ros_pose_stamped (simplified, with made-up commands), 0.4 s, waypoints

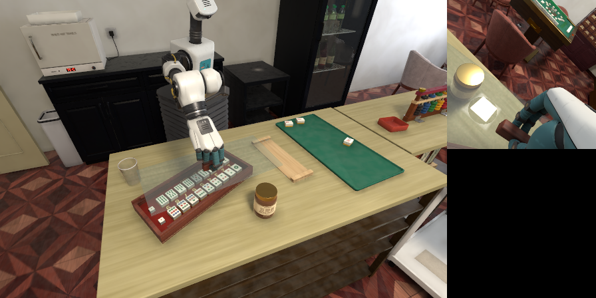R 656 -543 197, -5 0 -100, 94 -35 -5, 12, tips 16 32 124, 23 59 126, 6 59 124, -10 43 56, -22 42 51. Base. Camera 1005 -894 611, -53 61 -60, 77 64 -3
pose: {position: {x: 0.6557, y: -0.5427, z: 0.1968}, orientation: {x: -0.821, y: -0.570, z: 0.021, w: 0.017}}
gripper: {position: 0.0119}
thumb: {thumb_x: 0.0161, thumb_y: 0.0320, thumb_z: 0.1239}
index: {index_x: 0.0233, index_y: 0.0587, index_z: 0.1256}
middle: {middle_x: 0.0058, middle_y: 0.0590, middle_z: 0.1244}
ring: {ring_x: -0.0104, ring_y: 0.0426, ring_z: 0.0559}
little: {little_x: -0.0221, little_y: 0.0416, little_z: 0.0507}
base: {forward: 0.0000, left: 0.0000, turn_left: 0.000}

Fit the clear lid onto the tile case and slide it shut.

pose: {position: {x: 0.6548, y: -0.5436, z: 0.1983}, orientation: {x: -0.821, y: -0.570, z: 0.020, w: 0.017}}
gripper: {position: 0.0000}
thumb: {thumb_x: 0.0171, thumb_y: 0.0450, thumb_z: 0.1209}
index: {index_x: 0.0226, index_y: 0.0512, index_z: 0.1222}
middle: {middle_x: 0.0061, middle_y: 0.0555, middle_z: 0.1227}
ring: {ring_x: -0.0106, ring_y: 0.0429, ring_z: 0.0558}
little: {little_x: -0.0215, little_y: 0.0418, little_z: 0.0513}
base: {forward: -0.0185, left: -0.0303, turn_left: 0.013}
